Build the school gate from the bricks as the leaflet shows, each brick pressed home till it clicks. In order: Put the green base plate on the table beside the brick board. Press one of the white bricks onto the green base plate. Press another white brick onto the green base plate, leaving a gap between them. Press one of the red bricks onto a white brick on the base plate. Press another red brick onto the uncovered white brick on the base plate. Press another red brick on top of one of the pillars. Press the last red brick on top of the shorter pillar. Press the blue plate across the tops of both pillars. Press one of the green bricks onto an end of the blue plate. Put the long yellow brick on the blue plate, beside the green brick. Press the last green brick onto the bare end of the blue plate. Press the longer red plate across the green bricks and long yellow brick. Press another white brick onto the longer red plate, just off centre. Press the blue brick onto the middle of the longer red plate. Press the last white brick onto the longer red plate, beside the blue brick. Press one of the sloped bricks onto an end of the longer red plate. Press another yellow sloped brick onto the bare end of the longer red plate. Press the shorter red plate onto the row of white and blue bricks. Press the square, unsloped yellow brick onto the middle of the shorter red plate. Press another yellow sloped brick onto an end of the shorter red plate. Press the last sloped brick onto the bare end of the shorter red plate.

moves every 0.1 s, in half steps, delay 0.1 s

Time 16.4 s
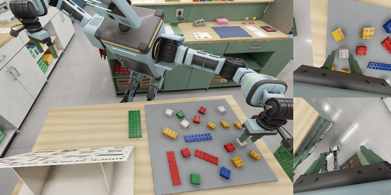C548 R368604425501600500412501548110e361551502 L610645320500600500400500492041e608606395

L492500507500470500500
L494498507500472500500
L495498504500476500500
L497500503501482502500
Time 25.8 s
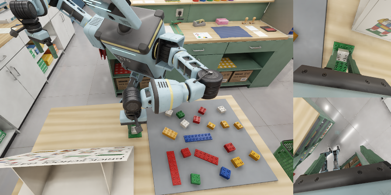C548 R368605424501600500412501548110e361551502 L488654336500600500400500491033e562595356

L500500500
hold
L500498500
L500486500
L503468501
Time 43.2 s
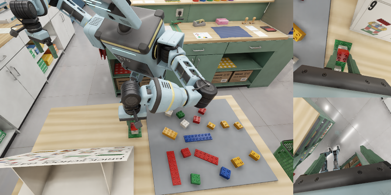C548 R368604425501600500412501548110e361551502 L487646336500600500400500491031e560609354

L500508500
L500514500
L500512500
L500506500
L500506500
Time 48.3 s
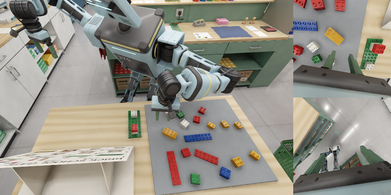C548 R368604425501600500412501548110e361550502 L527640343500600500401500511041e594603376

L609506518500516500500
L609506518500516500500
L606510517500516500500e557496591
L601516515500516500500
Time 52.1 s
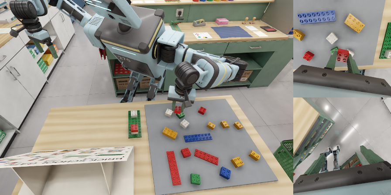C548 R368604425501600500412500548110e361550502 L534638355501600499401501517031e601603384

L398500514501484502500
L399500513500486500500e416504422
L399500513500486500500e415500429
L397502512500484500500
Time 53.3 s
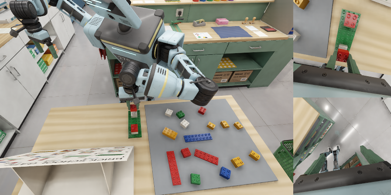C548 R368605425501600500412500548110e361551502 L485642360501600500400501491031e559604354

hold
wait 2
L502500499
hold
hold
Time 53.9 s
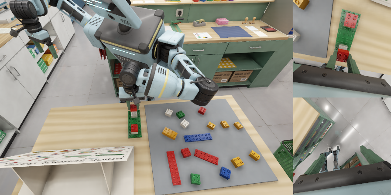C548 R368604425501600500412501548110e361551502 L486642360501600500400501491031e559604354

hold
L500514500
L499528498
L499530498
L500524500
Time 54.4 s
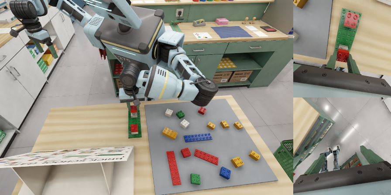C548 R368604425501600500412501548110e361551502 L485646360501600500400501491031e560607354

L500518500
L500512500
L498512501
L500514500
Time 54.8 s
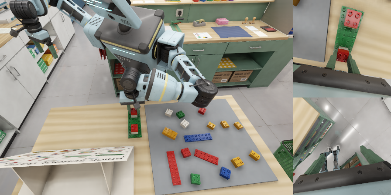C548 R368604425501600500412501548110e361550502 L485649360501600500400501491031e560608355

L500520500500500500500
L500526500
hold
hold
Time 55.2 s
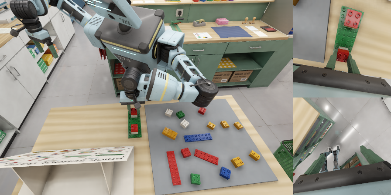C548 R369604425501600500412501548110e361550502 L485649360500600499400499491031e561608355

L500514500
L500504500
L500498500
L500494500
hold
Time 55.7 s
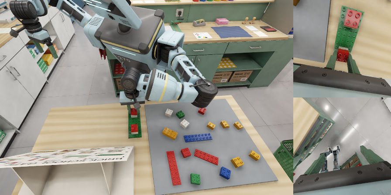C548 R368605424501600500412501548110e361551502 L485649360501600500400501491031e560608354

hold
L498498501
hold
L500500500
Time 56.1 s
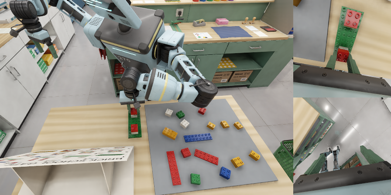C548 R368604425501600500412501548110e361551502 L485648360501600500400501491031e560608354

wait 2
L500502500
L500504500
L500506500
L500508500
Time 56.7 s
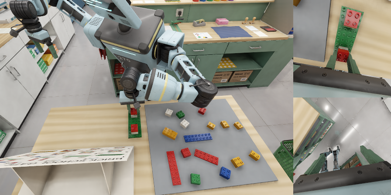C548 R368604425501600500412501548110e361551502 L485649360501600500400501491031e560608354

L500510500
L500514500
L500520500
L500522500
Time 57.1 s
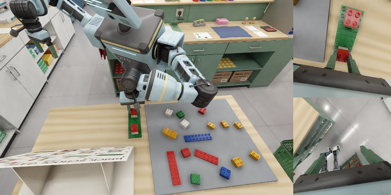C548 R368604425501600500412501548110e361550502 L485650360501600499400501491031e560609355

L500520500
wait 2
L500510500
L500504500502500499510
L500502500
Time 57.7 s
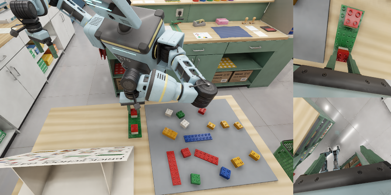C548 R368605425501600500412501548110e361551502 L485650360501600500400501491033e560609355

hold
hold
L500496500
L500484500
L504466500
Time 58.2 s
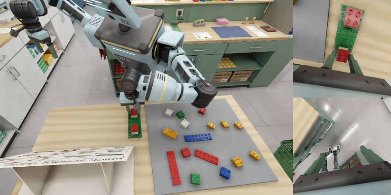C548 R368604425501600500412501548110e361551502 L485650360501600500400501491041e560608354

L522448502500504500500e519472505
L545440503500510500500e542470513
L575462504500518500500e574484528
L598490503500522500500e596496545
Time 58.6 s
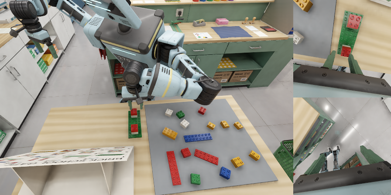C548 R368604425501600500412501548110e361550502 L492639360500600500400500496041e569603358

L610504505500524500500e614502562
L613506506500524500500
L611506507500524500500
L610506505502524499500
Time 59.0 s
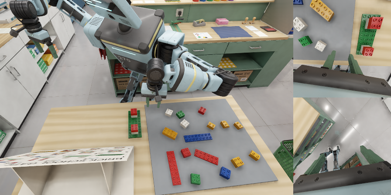C548 R368604425501600500412501548110e361550502 L516639362500600500401500514041e593603374

L610506505501524497500
L610506505499524498500
L611504507500524500500
L611504507500524500500e556498617
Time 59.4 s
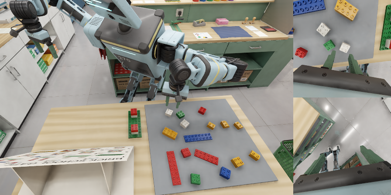C548 R368604424501600500412501548110e361550502 L540640363500600500405500532041e610601398

L610506505500526500500
L607510504500526500500
L604516505499524498500
L592520504499524498500
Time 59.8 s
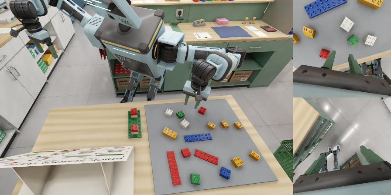C548 R368604425501600500412501548110e361550502 L564642365499600500413500549041e617601422

L566516503500520500500e507508553
L539510501500514500500
L517506500
hold
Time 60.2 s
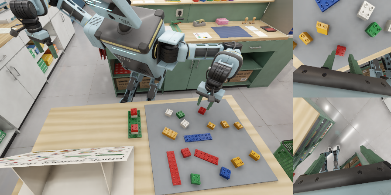C548 R368604425501600500412501548110e361550502 L577645366499600500420500560041e618602430

L500500500
hold
L500500500500502500500
L502508499
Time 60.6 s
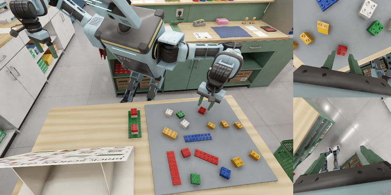C548 R368604425501600500412501548110e361550502 L577645366500600500420500560041e618602430

L501518497
L501526497
L500528500
L500526500
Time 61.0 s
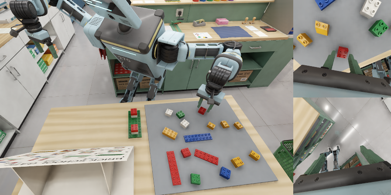C548 R368604425501600500412501548110e361550502 L577650366500600500420500560041e618601431

L500522500
L500516500
L500510500
hold
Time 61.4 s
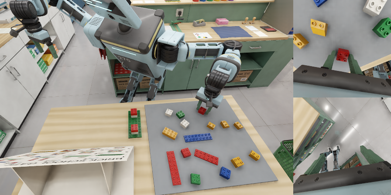C548 R368604425501600500412501548110e361550502 L577654366500600500420500560041e618601431

hold
L500500500500500500460
hold
hold
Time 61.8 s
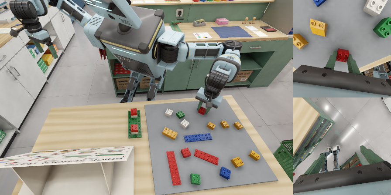C548 R368604425501600500412501548110e361550502 L577654366500600500420500560031e618601431

hold
L500498500
L500484500
L498466501e501508497
L493440499500496500500
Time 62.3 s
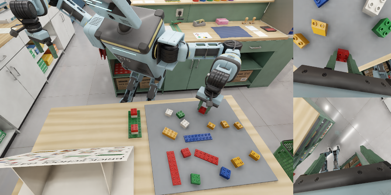C548 R368604425501600500412501548110e361550502 L577650366500600500420500560031e618602431

L483424496500492500500e496482474
L454438487502486499500e493476447
L421464476502482499500e487486415
L403486468500480500500
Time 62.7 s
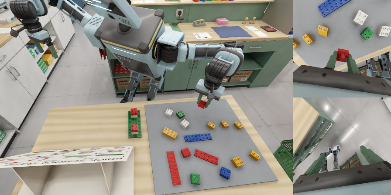C548 R368604425501600500412500548110e361550502 L567638363500600500415500552031e616598419

L398496468500478500500
L399500470500478500500
L398500468500478500500
L398500468500478500500
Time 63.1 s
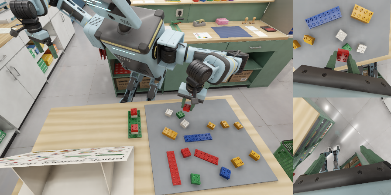C548 R368604425501600500412500548110e361550502 L545637355501600500407501538031e608601395

L400500467500478500500
L401500469500478500500e427516405
L399500470498478501500e420508414
L398498468498478501500
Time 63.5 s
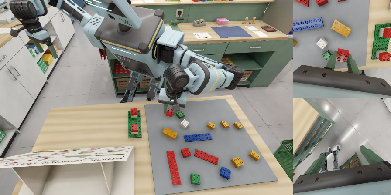C548 R368604424501600500412500548110e361550502 L524637348501600500402501522031e592604373

L398500468500478500500
L400500467500478500500
L402504471498478501500e411492450
L406512471498478501500e420482461
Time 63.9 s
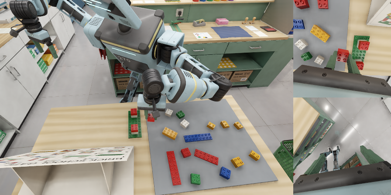C548 R368604424501600500412500548110e361550502 L502638341501600500400501505031e572605359

L418518473498478501500e432486471
L440518481501482502500
L463512489501488502500
L484506493
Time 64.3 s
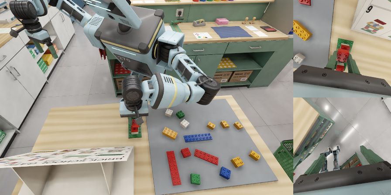C548 R368605424501600500412500548110e361550502 L488641336501600501400501492031e560604354

hold
hold
hold
L500506500
L503512501
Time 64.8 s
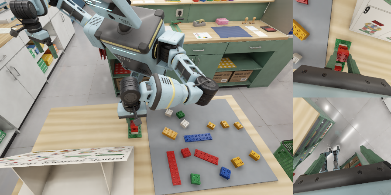C548 R368604425501600500412501548110e361550502 L488642336501600500400501491031e559604354

L503512501
L500508500
L498506501
L500508500
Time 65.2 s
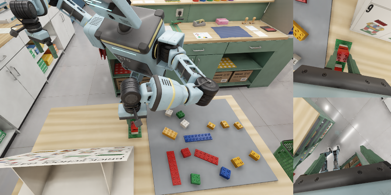C548 R368604425501600500412501548110e361550502 L488644336501600500400501491031e560605354

L500512500
L500514500
L500518500
L500522500
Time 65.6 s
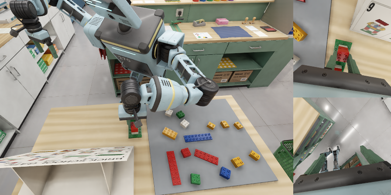C548 R368604425501600500412501548110e361550502 L488645336500600500400500491031e560606355

L500520500
hold
hold
L500510500
L500502500502500499510
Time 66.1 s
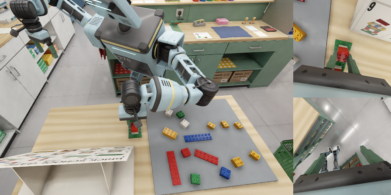C548 R368605425501600500412501548110e361550502 L488646336500600499400500491031e560606355

hold
L500500500
hold
L500496500
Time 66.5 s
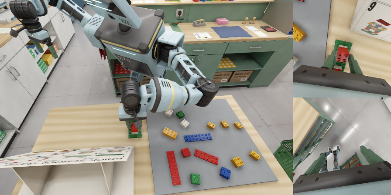C548 R368604425501600500412501548110e361550502 L488646336501600500400501491041e560606354

L500484500
L502470499
L517450493500498500500e505472502
L536442483500496500500e525460509
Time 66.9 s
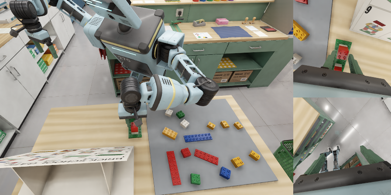C548 R368604425501600500412501548110e361550502 L489639335501600500400501491041e561603355

L563466468500492500500e546472518
L582500458500490500500
L593516452500490500500
L593520452500490500500
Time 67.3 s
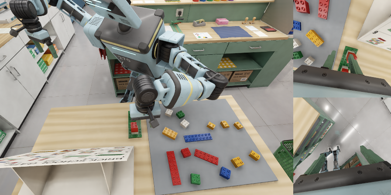C548 R368604425501600500412501548110e361550502 L506637327500600500401501484041e572600360

L591516452500488500500
L591516454500488500500
L593516452500490500500
L591518452498490501500
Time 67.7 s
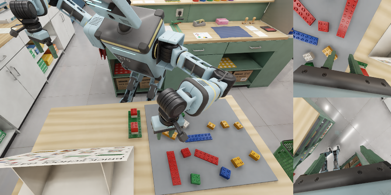C548 R368604425501600500412501548110e361550502 L526640317500600501403500476041e582603366

L583522455498488501500
L575522461500490500500
L555518471500492500500
L534512482499494498500
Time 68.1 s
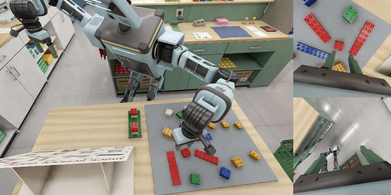C548 R368604425501600500412501548110e361550502 L542645309500600500405500469041e587604369

L514506492499496498500
L504502498
hold
hold
L501508502500504500500
